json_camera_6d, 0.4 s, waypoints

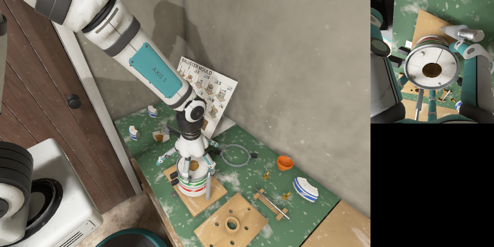R 27 144 628, 6 76 65, 100 -6 -3, 158, tips 0 -119 127, 63 -20 146, 69 95 129, -39 55 147, -64 -21 146. Base. Camera 645, -6 -75 -66
{"arm": {"position": [0.027, 0.144, 0.628], "rotation": [-0.018, -0.653, 0.758, 0.998, -0.061, -0.029], "gripper": 0.158, "thumb": [0.000, -0.119, 0.127], "index": [0.063, -0.020, 0.146], "middle": [0.069, 0.095, 0.129], "ring": [-0.039, 0.055, 0.147], "little": [-0.064, -0.021, 0.146]}, "base": [0.000, 0.000, 0.000]}

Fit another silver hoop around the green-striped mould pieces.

{"arm": {"position": [0.028, 0.149, 0.632], "rotation": [-0.018, -0.653, 0.757, 0.998, -0.061, -0.029], "gripper": 0.158, "thumb": [0.000, -0.118, 0.127], "index": [0.056, -0.018, 0.147], "middle": [0.069, 0.095, 0.130], "ring": [-0.035, 0.050, 0.147], "little": [-0.059, -0.020, 0.147]}, "base": [0.000, 0.000, 0.000]}
